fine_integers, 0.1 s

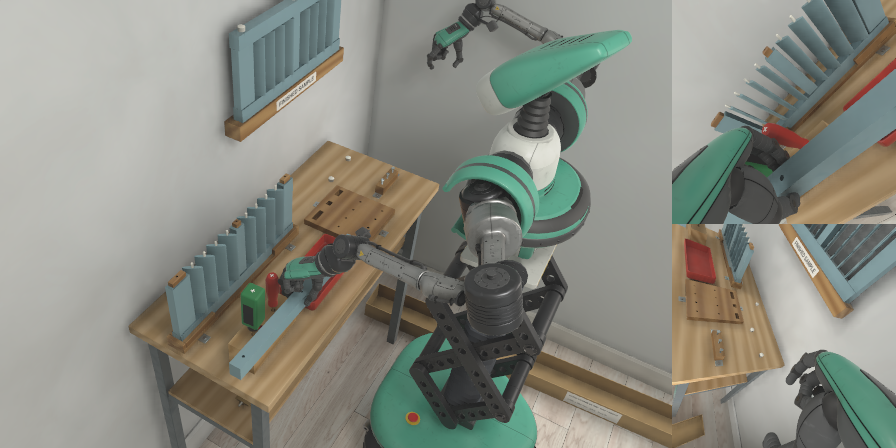R 401 -479 317, 0 0 -100, 70 71 0, 41, tips 16 9 116, 15 85 118, 6 43 74, -9 40 66, -21 39 59. L 328 449 177, 0 21 -98, -100 -1 0, 23, tips 15 -28 124, 23 -65 126, 6 -66 125, -10 -41 57, -22 -41 52. Base. Camera -174 1272 1291, 34 -65 -68, -86 -50 6
40113,-47879,31689,11856,29024,-44,4051,1554,863,11634,1512,8486,11768,598,4340,7423,-945,4039,6560,-2141,3877,5912,32824,44917,17748,-21230,20991,2181,2290,1459,-2754,12413,2341,-6510,12560,605,-6577,12495,-969,-4129,5725,-2174,-4132,5186,0,0,0

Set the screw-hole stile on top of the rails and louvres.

40123,-47916,31651,11858,29025,-40,4028,1548,857,11632,1515,8484,11772,600,4341,7433,-948,4052,6563,-2125,3875,5916,33965,47335,21912,-21242,20991,2202,801,1698,-4540,11842,2265,-5539,12328,568,-5787,12198,-975,-4174,5647,-2152,-4164,5115,-1,11,0
